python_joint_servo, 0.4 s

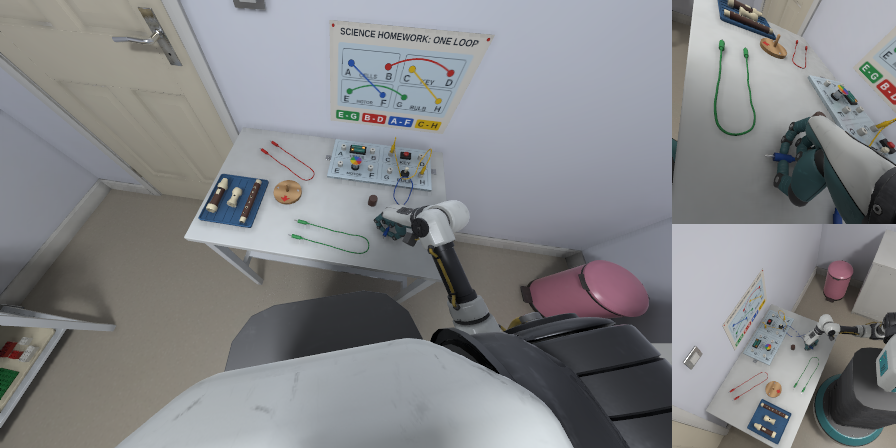R joints -6 23 122 41 -74 -15, 383 -229 -4, -7 12 -99, 86 51 0, 1, tips 17 34 107, 22 55 108, 6 45 63, -10 43 56, -22 42 51. Torso joints 278. Base. Head -9 57. Camera 101 -15 637, 46 -9 -88, -16 -99 1
arm.servo_j([-0.108, 0.402, 2.121, 0.720, -1.299, -0.264])
arm.gripper.move(0.001)
arm.move_thumb(0.017, 0.034, 0.107)
arm.move_index(0.022, 0.055, 0.108)
arm.move_middle(0.006, 0.045, 0.063)
arm.move_ring(-0.010, 0.043, 0.056)
arm.move_little(-0.022, 0.042, 0.051)
torso.move(0.278)
base.move(0.000, 0.000, 0.000)
head.move(-0.161, 0.991)

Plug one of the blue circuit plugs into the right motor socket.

arm.servo_j([-0.106, 0.402, 2.121, 0.719, -1.301, -0.263])
arm.gripper.move(0.016)
arm.move_thumb(0.017, 0.024, 0.107)
arm.move_index(0.018, 0.068, 0.108)
arm.move_middle(0.006, 0.044, 0.068)
arm.move_ring(-0.010, 0.042, 0.059)
arm.move_little(-0.022, 0.040, 0.054)
